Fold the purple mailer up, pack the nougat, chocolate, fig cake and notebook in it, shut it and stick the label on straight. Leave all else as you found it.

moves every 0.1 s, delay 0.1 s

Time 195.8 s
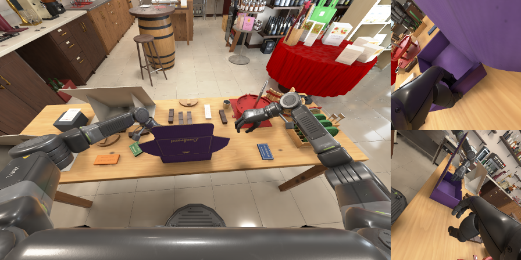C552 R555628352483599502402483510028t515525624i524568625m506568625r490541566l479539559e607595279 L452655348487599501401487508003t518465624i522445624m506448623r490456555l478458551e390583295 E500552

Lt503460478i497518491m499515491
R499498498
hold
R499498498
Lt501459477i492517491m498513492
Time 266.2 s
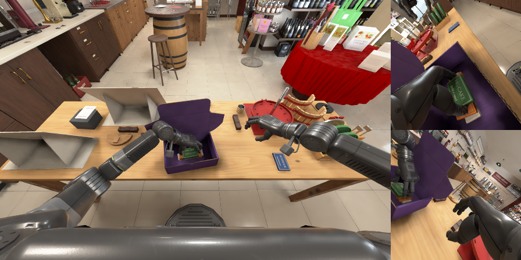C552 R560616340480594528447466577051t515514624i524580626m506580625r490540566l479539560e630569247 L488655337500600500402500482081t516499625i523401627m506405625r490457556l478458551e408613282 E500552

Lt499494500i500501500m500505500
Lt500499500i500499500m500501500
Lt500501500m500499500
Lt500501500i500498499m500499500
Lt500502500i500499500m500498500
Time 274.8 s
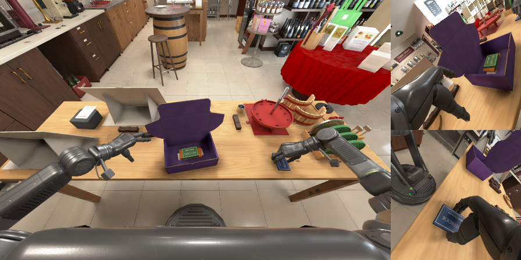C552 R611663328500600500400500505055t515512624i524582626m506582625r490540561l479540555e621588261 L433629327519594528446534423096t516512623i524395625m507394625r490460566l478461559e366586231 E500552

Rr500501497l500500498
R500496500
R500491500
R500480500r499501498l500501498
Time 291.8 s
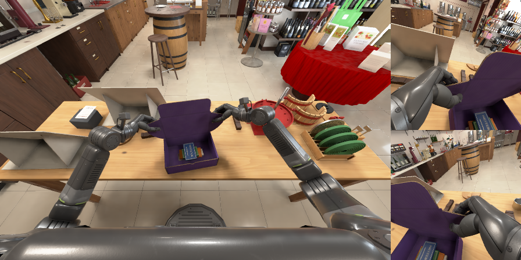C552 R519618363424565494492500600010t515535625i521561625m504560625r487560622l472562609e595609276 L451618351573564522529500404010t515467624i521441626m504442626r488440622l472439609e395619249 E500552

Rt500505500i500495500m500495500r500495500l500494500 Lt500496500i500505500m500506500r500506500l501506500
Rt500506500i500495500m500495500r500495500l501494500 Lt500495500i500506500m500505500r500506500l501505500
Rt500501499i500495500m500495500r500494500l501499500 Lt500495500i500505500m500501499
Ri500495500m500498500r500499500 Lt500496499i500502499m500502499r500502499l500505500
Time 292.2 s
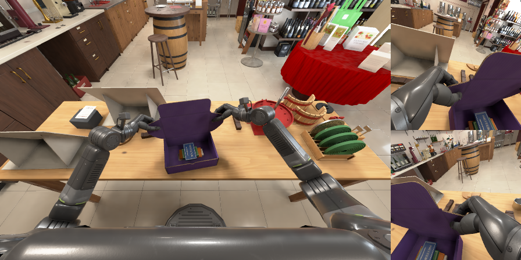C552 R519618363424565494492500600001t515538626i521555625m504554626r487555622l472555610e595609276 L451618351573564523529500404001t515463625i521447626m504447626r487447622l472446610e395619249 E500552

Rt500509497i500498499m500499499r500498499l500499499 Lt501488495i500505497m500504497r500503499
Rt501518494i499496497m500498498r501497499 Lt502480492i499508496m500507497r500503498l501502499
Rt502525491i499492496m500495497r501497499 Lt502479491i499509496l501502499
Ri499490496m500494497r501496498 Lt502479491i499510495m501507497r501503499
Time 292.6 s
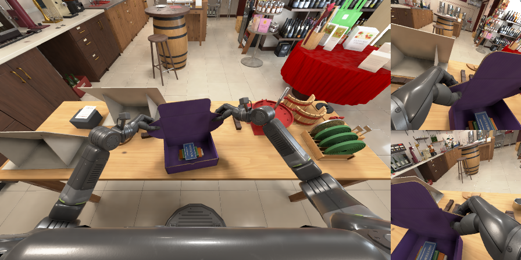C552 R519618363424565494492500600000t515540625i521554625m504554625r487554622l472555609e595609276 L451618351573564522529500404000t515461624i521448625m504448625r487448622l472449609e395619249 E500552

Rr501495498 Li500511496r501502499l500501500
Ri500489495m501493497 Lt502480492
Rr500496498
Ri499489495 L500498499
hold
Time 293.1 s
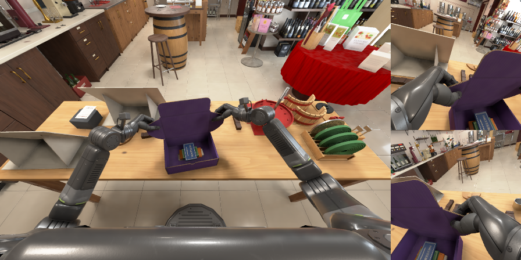C552 R519618363424565494492500600000t516541625i522554625m504554625r487553622l472554609e595609276 L451618351573564522529500404000t516461624i522448625m504448625r488448621l472449610e395619249 E500552

R500499499500502500500 L500498499500498500500l501502499
R500499498500507501500 L500499499500493500500
R499499496500512501500 L501499498500488500500
R499499495500516500500 L502498496500484500500
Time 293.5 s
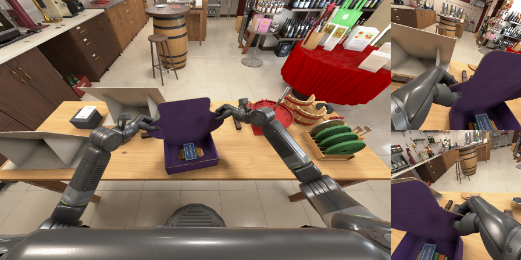C552 R519618363423564500501500600000t515541625i520554625m505554625r487554622l472555609e595611273 L451618351571564528537500407000t516461624i522449625m504449625r488448621l472450609e399622247 E500552

R499498494500518500500 L502499495500482500500
R499499494500519500500 L503499495500481500500
R499499494500519500500 L503499495500481500500
R499499494500519500500 L504499495500480499500
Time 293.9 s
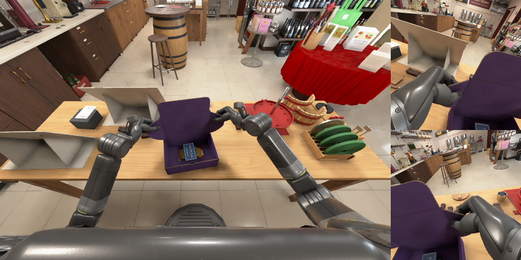C552 R518618362425564517522500598000t515541625i520554625m505554625r487554622l472555609e591616269 L451618350563565543556500417000t516461624i522449625m504449625r488448621l473449609e408627245 E500552

R498499495500519501500e476517488 L504499495500481499500r500501500l502501499
R498499495500519501500 L504499495500481500500e535509496
R498499495499519500500 L504499496500481500500e525505501
R497499495499520500500 L504499496500480500500m500506497r500502499l501501500e519503504
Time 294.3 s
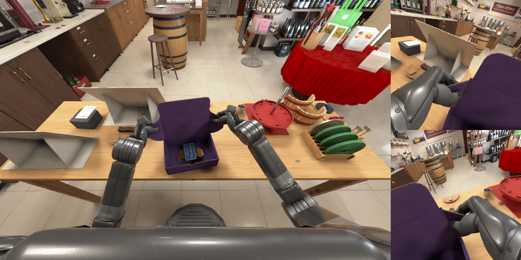C552 R518618361432564536546500589000t515541625i520553625m505554625r487554622l472555609e582623264 L452618349550564558575501434000t516461624i522449625m504449625r488448622l474448609e423631242 E500552

R497499495500520500500 L504499497500481499500e517502507
R497499496500519501500i500490496 L504499497500481499500e516501509
R497499496500517501500e474506498 L504499497500482500500e514501511
R498499497500513500500e486502502 L503499498500487500500e508500511
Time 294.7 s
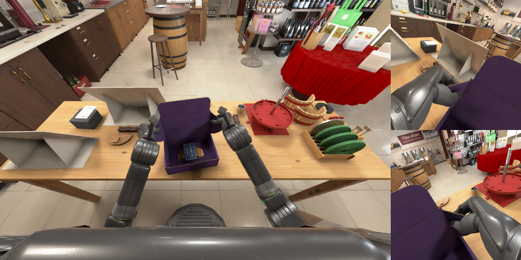C552 R518618360443564552568500574000t515541625i521553625m505554625r487554622l472555609e569628261 L453618348533564569590500456000t515462624i522449625m504449625r487448622l474448610e430633244 E500552

R499499499500508500500e496499505 L502499499500492500500e502499508
hold
Li498509496m501505498l499502499
hold
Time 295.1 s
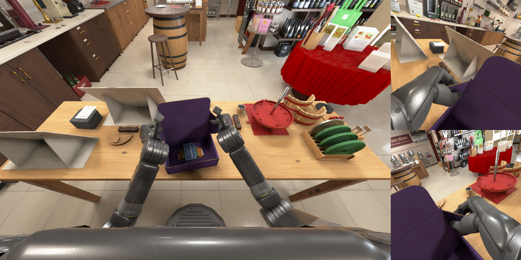C552 R517618359449564557574500567000t515541625i521553625m505554625r487554622l472555609e566628262 L453618347526564572594501465000t515462624i521449625m504448626r487448622l473448609e432632247 E500552

hold
Rt502517493i499493497m500495497r501497499 Lt502483494i499507497m500504498
Rt501506498i500498499m500498499r500499500 Lt500494498i500502499m500501499r500501500l500501500
Rt500499500i500501500m500501500r500501500l500501500 Lt500501500i500499500m500499500r500499500l500499500
Rt500499500i500501500m500501500r500501500l500502500 Lt500501500m500499500r500498500
Rt500499500i500502500m500502500r500502500l500502500 Lt500501500i500498500m500498500r500498500l500498500
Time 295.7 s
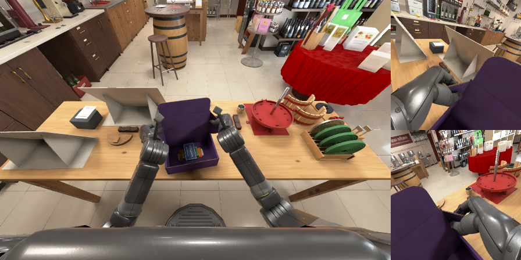C552 R518618360449564557574500567001t515538625i521554625m504555626r487556622l472557609e566628262 L453618347526564572594501465001t515464625i521448625m505447626r487446622l473446610e432632247 E500552

Rt500499500i500503500m500502500r500502499l500502500 Lt500502500i500497500m500497500r500498500l500498500
Rt500494499i500506500m500505500r500505500l501503500 Lt501505500i500493500m500493500r500493500l500495500
Rt500488499i500511501m500510500r500512500l500509500 Lt501511499i500488500m500488499r501492499l500487499
Rt500485500i500515501m500514500r501510499l501514499 Lt500514499i500484500m500486499r500487500l501480498
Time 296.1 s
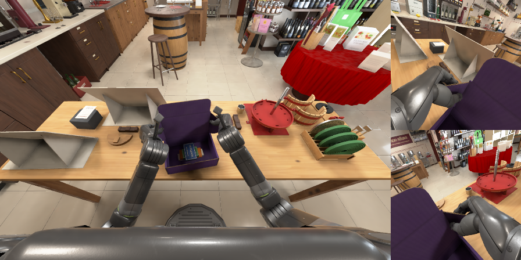C552 R517618359448564557574500567009t515535625i521559625m504559626r487560622l472562610e566628262 L453618347526564572594501465010t515468625i521443625m504442626r487441622l472440610e432632247 E500552

Rt500484500i500517500m500515500r501512499l501518499 Lt500515500i500483500m500485500r500485500l501482498
Rt500490500i500511500m500511500r500511500l501515499 Lt500509500m500489500l503483497
R500499499500501500500i500505500r500508500l502512498 Lr500492500l501494500
Rl500501500 Ll499501501
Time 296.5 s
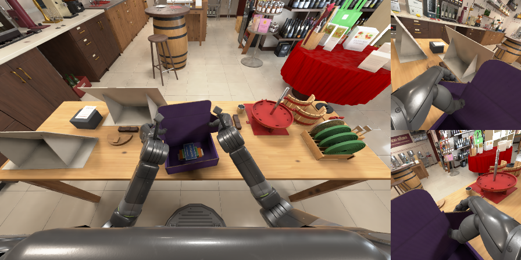C552 R517618359448564557574500567043t515518625i521577625m504576626r487575622l473582609e566628262 L453618347526564572594500465043t515483624i521425625m504425625r487426622l474417607e432632247 E500552

Rl499496501 Ll499502501
R500500500500499500500l499496501 Ll499504501
R501500501500496500500l500496501 L499500501500503500500l499504501e489499501
R502500502500493500500l500496501 L498500501500507500500e478497501
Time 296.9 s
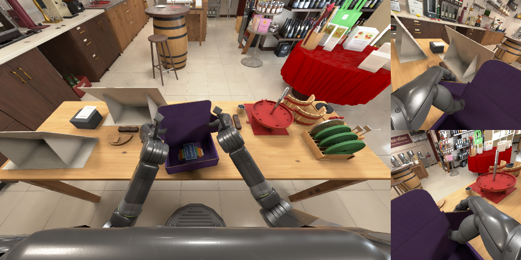C552 R517618359448564556573500568045t515517624i521577626m504577626r488577621l472581609e566628262 L453618347527564572593500464044t515483624i521424625m504424625r487423622l472420609e431632248 E500552

R504499503500488500500 L496499501500513500500l500503501
R505499503500483500500 L494499500500517500500l501500500
R508499503500480500500l500500499 L492500500500520500500
R510500502500479500500l500501500e545481505 L490500499500521500500e450485492
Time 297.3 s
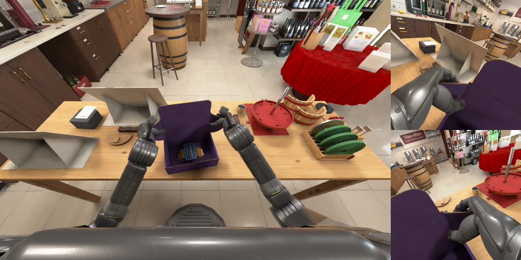C552 R518618360439564546560500580045t515517624i521577626m504577626r488577621l472578610e574626262 L452618347539564566586500448044t515483624i521424625m504424625r487423622l473422610e421631247 E500552

R513499502500479500500 L487499497500521500500
R516499501500479500500l500501500 L484499495500520500500
R523499500500481500500 L478499492500519500500
R529499499500484501500 L474500488500516499500
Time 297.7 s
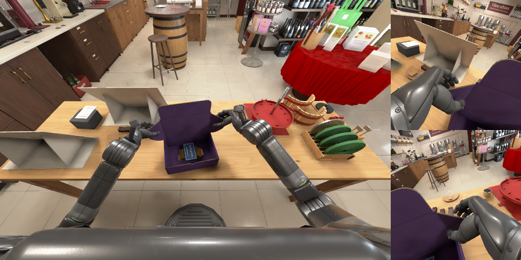C552 R525618360428564525532500595045t515517624i521577626m504577626r488577621l472579609e596615264 L446618345558564550565501424044t515483624i521424625m504424625r487423622l473421609e396620241 E500552

R534499498500487501500 L470499485500513499500
R534499498500489500500 L470499485499511500500
R526499498500493500500 L478499489500507500500
R515499499 L488499494500504500500
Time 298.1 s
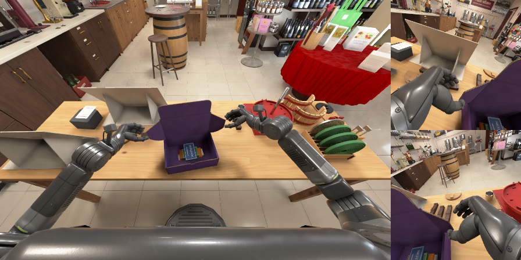C552 R537618359425564514517500598045t515517624i521577626m504577626r488577621l472579609e610604262 L435618340565564540553500415044t515483624i521424625m504424625r487423622l473421609e379606232 E500552

R506500499500499501500 L495500498
R501500500500499500500
hold
hold
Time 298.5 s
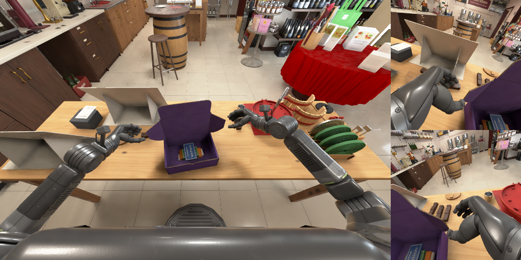C552 R539618358424564513516500599045t515517624i521577626m504577626r488577621l472579609e611603261 L434618339566564540551500414044t515483624i521424625m504424625r487423622l473421609e377604231 E500552

hold
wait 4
R511500493 L499500502501505497500t500506500i500494500m500493500r500494500l499493500
R522500483 L499501505501510495500t500507500i500492500m500492500r500492500l500493500
R527500467 L497501508502514493500r500494500l500494500
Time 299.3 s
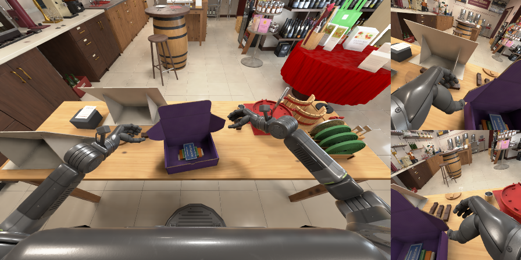C552 R541618357424564513516500599045t515517624i521577626m504577626r488577621l472579609e614600258 L434618339569562537548500412051t515486624i521420625m504420625r487420622l472417610e374600231 E500552

R523500456 L498501510503516491500
R513500462500499501500 L497500508503513492500
R503500476499497502500 L497500506502509495500
R498501486499497502500 L499500504501507496500
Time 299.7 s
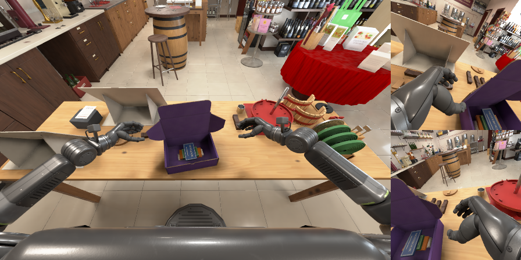C552 R549618342424564512516499599045t515517624i521577626m504577626r488577621l472579609e623591245 L434618342581554525530499405059t515490624i521416625m504416625r487416622l473413609e365584239 E500552

R498501488499497502500 L497501505500506497500
R498502488500497502500 L497501505500505497500
R496502487500495503500 L497501506501506497500e500498509
R487504483499491505500 L498501508501510494500
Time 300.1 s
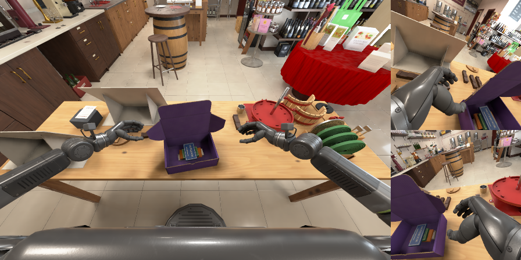C552 R548619337422562508511501599045t515517624i521577626m504577626r488577621l472579609e625587242 L433619343585550519522498403059t515490624i521416625m504416625r487416622l473413609e362577244 E500552

R479506481498487508500 L499501511502513492500
R473507479498484510500 L505500519503512492500
R471508479499483511500 L513499528502508495500
R470508478499482511500 L521498528501504498500
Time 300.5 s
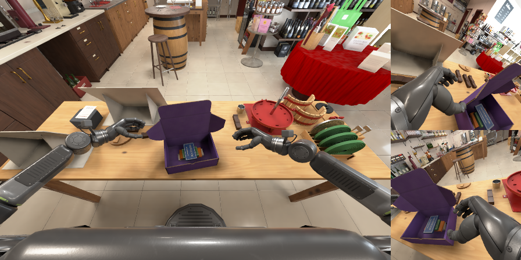C552 R539621328415553492493503600045t515517624i521577626m504577626r488577621l472579609e624590243 L434619349591541507507500400059t515490624i521416625m504416625r487416622l473413609e371594249 E500552

R470508478499482512500 L525498522
R469507477499482512500 L519499512
R468507478499483511500 L509499505
R462510482499486508500
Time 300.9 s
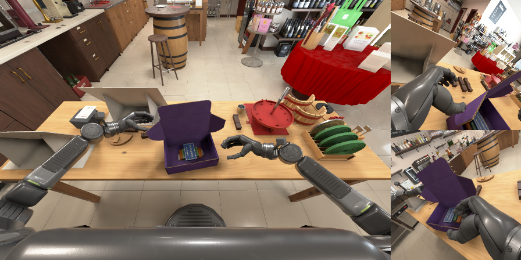C552 R526624318412538470468501595045t515517624i521577626m504577626r488577621l472579609e614604243 L442618356591540504505500400059t515490624i521416625m504416625r487416622l473413609e374597256 E500552

R457514489499491505500
R456518495
R460519499
R474520500
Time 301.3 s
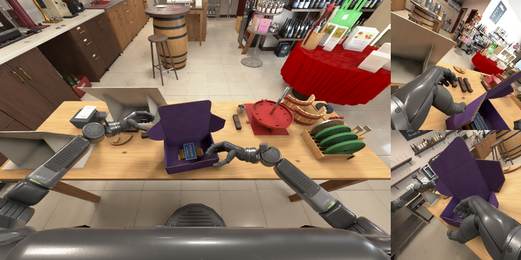C552 R510630314414532460458500591045t515517624i521577626m504577626r488577621l472579609e604614247 L442618357591540505505500400059t515490624i521416625m504416625r487416622l473413609e375597256 E500552

R489519500
R499519499 L501499499
R501517499 L503499497
R501512499 L506500491
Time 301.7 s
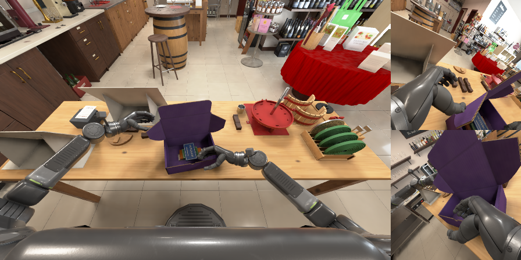C552 R504637314414532460458500591045t515517624i521577626m504577626r488577621l472579609e600617247 L442618356591540505505500400059t515490624i521416625m504416625r487416622l473413609e374597256 E500552

R502508500 L509501485
L513502483
L518501485
L522500488e495492499
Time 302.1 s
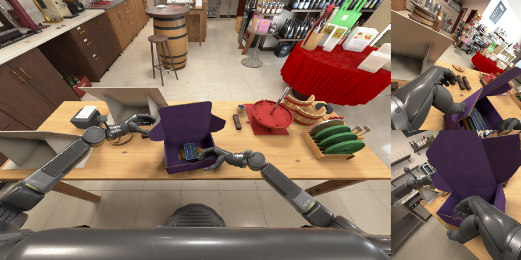C552 R505639314415535462458498591045t515517624i521577626m504577626r488577621l473579609e600617248 L446619351591540505505500400059t515490624i521416625m504416625r487416622l473413609e373596253 E500552

Rl499500500 L524499492
R502505500 L521499497
Rl498500500 L516500500t501501501
L509500501
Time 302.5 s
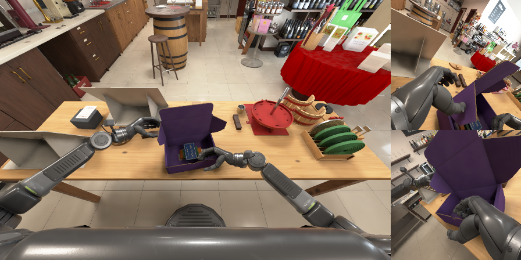C552 R505639314415536462458498591045t515517624i521577626m504577626r488577621l473579609e600617247 L453619348591540505505500400059t514490624i521416625m504416625r487416622l473413609e372594254 E500552

L505500501t501501501
hold
Lt502502500
hold
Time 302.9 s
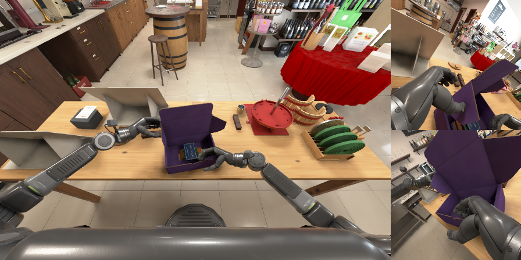C552 R505639314415536462458498591045t515517624i521577626m504577626r488577621l472579609e600617247 L455619348591540505505500400059t514490625i521416625m504416625r487416622l473413609e372594255 E500552

Lt501498499i500506500m500505500r500505500l500504500
L504499501t501497500
L506500501t501496500i500505500r500505500l500503500
L508500500t501495500i500505500m500504500r500505500l500503500
L509500500i500505500m500504500r500505500l500503500
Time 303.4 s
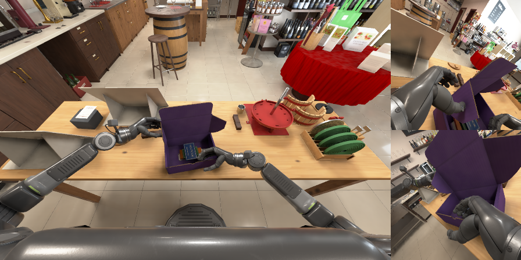C552 R505639314415536462458498591045t515517624i521577626m504577626r488577621l472579609e600617247 L456619348591540505505500400052t514488624i521422625m504421625r487420622l473417610e372594255 E500552

Rl500499500 L510500500t501496500i500504500m500504500r500505500l500503500
L510500501t501496500i500504500m500504500r500505500l500503500
L511500502t501496500i500504500m500504500r500505500l500503500
L511500503t501496500i500504500m500504500r500506500l500503500
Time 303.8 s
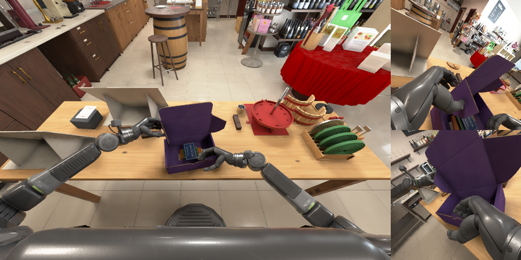C552 R505639314415536462458498591045t515517624i521577626m504577626r488577621l473579609e600617247 L459619347591540505505500400040t514482624i521428625m504426625r487428622l473422610e373594257 E500552

L511500504t501500500i500504500m499504500r500505500l500503500
L510500504t501502500i500504500m499504500r500506500l500503500
Rl499500501 L509500504i500504500m500504500r500501500l500503500
L509500504i500504500m500504500l500504500
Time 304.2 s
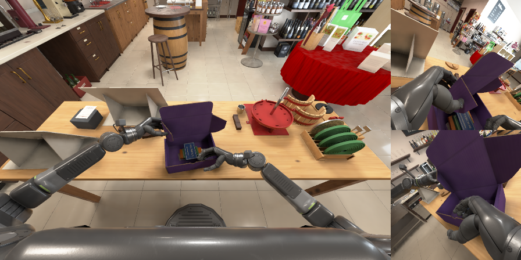C552 R505639314415536462458498591045t515517624i521577626m504577626r488577621l473579609e600617247 L462619348591540505505500400034t514481624i521433625m504431625r487434622l473426610e375596259 E500552

Rl499500500 L509500505i500504500m500504500
Rl499500500 L508500505i500499500m500504500l500504500
L507501506m500504500l500504500
L506500506t501497500i500501500m500499500r500501500l500506500
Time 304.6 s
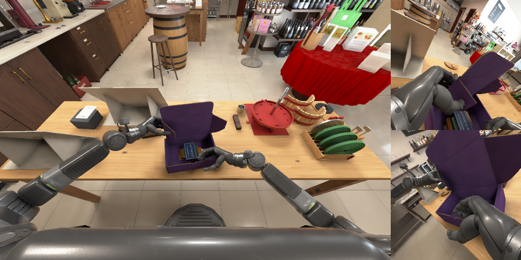C552 R505639314415536462459498591045t515517624i521577626m504577626r488577621l473579610e600617247 L465618349591540505505500400032t514483624i521435625m504436625r487433622l473430610e377598260 E500552

L505500506t502488499i500506499m500500499r500502499l500507500
Rl499500499 L504500506t502481497i500510498m500503499r500503499
L504500505t503481496i500510497m501506498
L503499504t502484496i499511497m501508498l500502500
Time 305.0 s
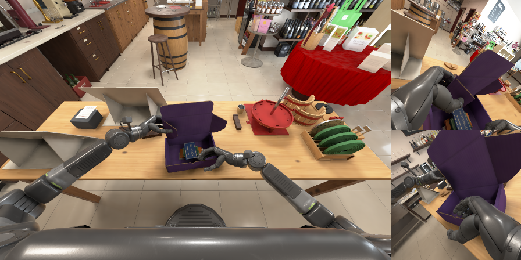C552 R505639314415536462458498591045t515517624i521577626m504577626r488577621l473579609e600617247 L466619351591540505505500400020t515473623i521439625m504437624r487435621l473437610e378599262 E500552

L502499504t500489497i499511497m500507498r500501500l499504500
Lt499497500i500506499m500504500l499505500
Lm500503500l500505500
Lt500497500i500504500l500504500
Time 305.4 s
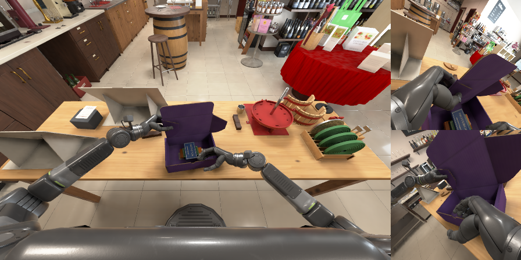C552 R505639314415536462459498591045t515517624i521577626m504577626r488577621l472579609e600617247 L467618352591540505505500400006t515466622i521446623m504444623r487437621l472442610e378599262 E500552

Rl499500501 Lt500495499i500505499m500503500l500503500
Li500506499m500504500l500503500
Lt500494499
Lt500492498i499506498m500504499
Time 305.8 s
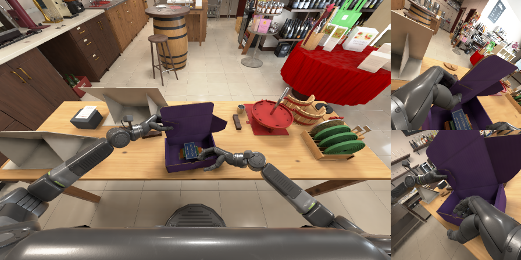C552 R505639314415536462458498591045t515517624i521577626m504577626r488577621l472579610e600617247 L467618352591540505505500400005t515467623i521447624m504446624r487437621l472447610e378599262 E500552

Lt500490497i499506498r500501500
Lt501488496i499507497m500504498
Lt501487496i500508497
Lt501486496i500510497m500506498r500501500l500502499
Lt501488497i500508498m500505499l500502500
Rl499499499 Lt500496499i499503499m500502500l500501500
Lt500500499i499499499m500499499r500499500l500499500
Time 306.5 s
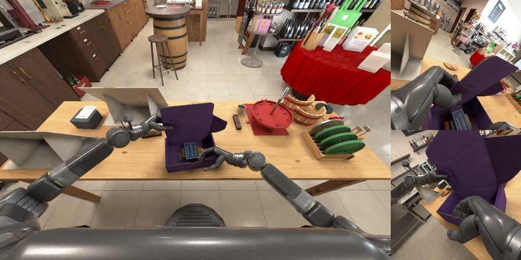C552 R505639314415536462458498591045t515517624i521577626m504577626r488577621l472579610e600617247 L467618352591540505505500400004t514467623i521448625m504447625r487438621l472448610e378599262 E500552

Lt500501499i499498499m500498499r500498500l500497500
Lt500501500i500497500m500497500r500497500
Lt500501500i500497500m500497500r500496500l500496500
Lt501504500i500494500m500494500r500494500l501494500
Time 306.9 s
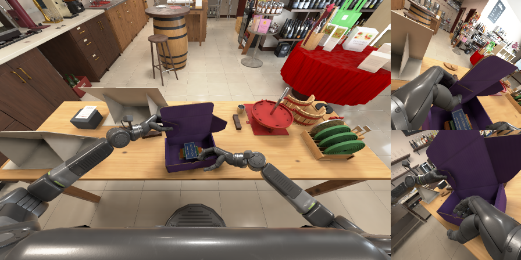C552 R505639314415536462458498591045t515517624i521577626m504577626r488577621l472578609e600617247 L467618352591540505505500400010t514470623i520444625m504444624r487436621l472445610e378599262 E500552

Lt501511500i500484500m500484500r500489500l499486500
Rl500500501 Lt502519501i501477500m501477500r500487501l500483500
Lt502518500i501479499m501485500l500488500
Rl500500501 L501500502t502513500i501493500m500495501r500497500l501489499
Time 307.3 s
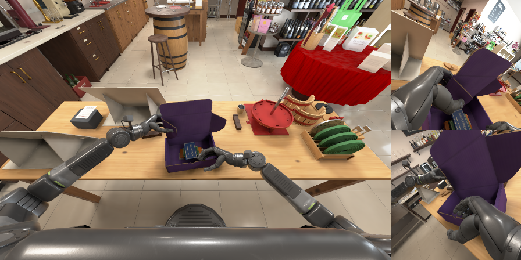C552 R505639314415536462458498591045t515517624i521577626m504577626r488577621l473579609e600617247 L467618352591540505505500400051t515488624i521421624m504422624r487422622l472427610e378599262 E500552

Rl499500500 Lt501507500i500502501r500501500
Lt501502500r500502500
Lt500499500m500501500l500499500
Lt500497500
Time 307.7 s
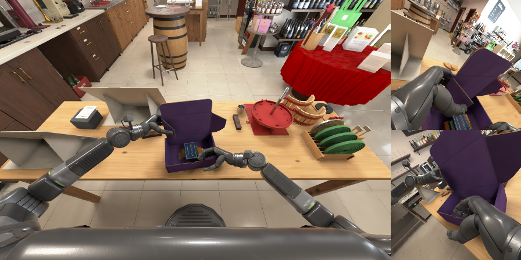C552 R505639314415536462458498591045t515517624i521577626m504577626r488577621l473579609e600617247 L467618352591540505505500400056t516494624i521423625m504423625r487423622l473421609e378599263 E500552

Lt500496500
Lt500495501
Lt500494501
Lt500494501
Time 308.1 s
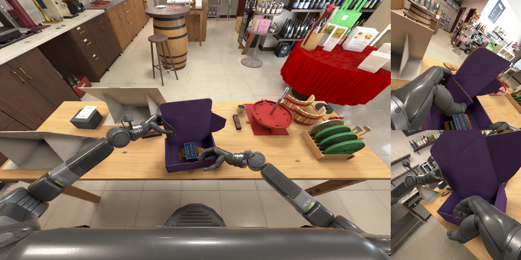C552 R505639314415536462458498591045t515517624i521577626m504577626r488577621l473579609e600617247 L467618352591540505505500400052t516490625i521423625m504423625r487423622l473421609e378599263 E500552

Lt499495500
Lt499496500
hold
Lt499497499
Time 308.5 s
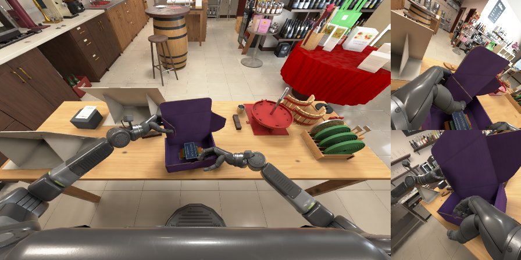C552 R505639314415536462458498591045t515517624i521577626m504577626r488577621l473579609e600617247 L467618352591540505505500400048t516486625i521423625m504423625r487423622l473421609e378599263 E500552

L498500500
Rl499501500 L495500499
L491500498t499499500
L488500497t499500500
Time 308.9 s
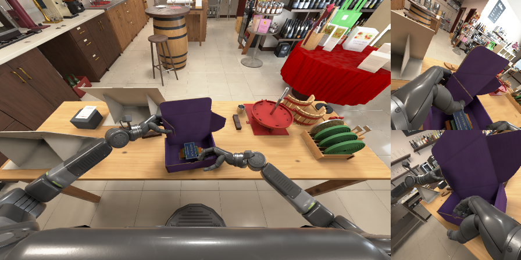C552 R504639314415536462458498591045t515517624i521577626m504577626r488577621l473579609e600617247 L465618352591540505505500400046t515485624i521423625m504423625r487423622l473421609e378599262 E500552

Rl499500500 L485500496
L484500495
Rl499499500 L485500495t501501500
L485500495
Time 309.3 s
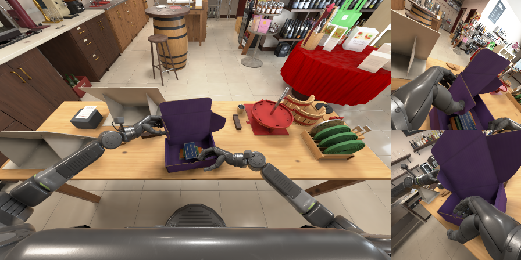C552 R505639314415536462458498591045t515517624i521577626m504577626r488577621l473580609e600617247 L459618350591540505505500400046t514485624i521423625m504423625r487423622l473421609e374595259 E500552

L480500494
L476500493t500499500
L471500492t500497500
L470500492e492493481
